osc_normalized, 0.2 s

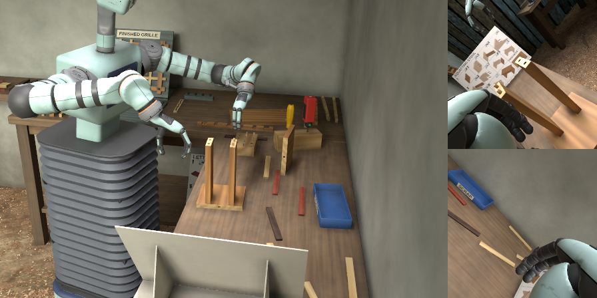R 523 -391 322, 0 0 -100, 97 26 0, 45, tips 13 10 104, 18 68 106, 4 68 105. L 524 71 233, 2 -7 -100, -18 98 -7, 19, tips 13 -23 105, 18 -54 105, 4 -55 105. Base. Camera 1132 -1480 893, -36 84 -41, 92 40 2

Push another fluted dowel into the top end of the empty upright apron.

[-0.002, 0.000, 0.001, 0.000, 0.000, 0.000, -0.10, 0.000, 0.000, 0.000, 0.000, 0.000, 0.000, 0.000, 0.000, 0.000, -0.079, 0.267, -0.108, 0.007, -0.002, 0.001, 0.54, 0.000, 0.000, 0.000, 0.000, 0.000, 0.000, 0.000, 0.000, 0.000, 0.000, 0.000, 0.000]
